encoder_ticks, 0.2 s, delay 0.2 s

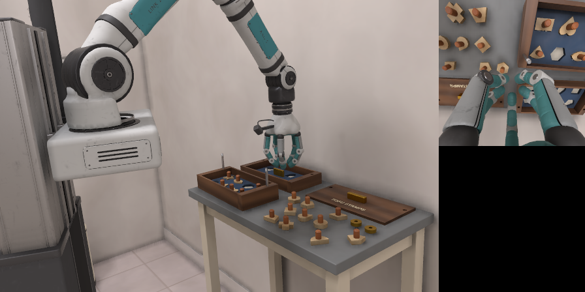R joints -25 41 103 0 36 -35, 542 230 123, 0 0 -100, 50 87 0, 27, tips 0 -22 147, 21 -7 146, 13 17 147, -12 17 146, -20 -7 147. Torso joints 751. Base. Camera 136 -840 463, 19 95 -24, 97 -21 -8
1760,2515,3216,2053,2461,1650,27,0,-22,147,21,-7,146,13,17,147,-12,17,146,-20,-7,147,751,0,0,2048

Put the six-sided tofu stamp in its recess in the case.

1793,2615,3173,2051,2404,1675,28,0,-22,147,21,-7,146,13,18,147,-12,18,146,-20,-7,147,751,0,0,2048
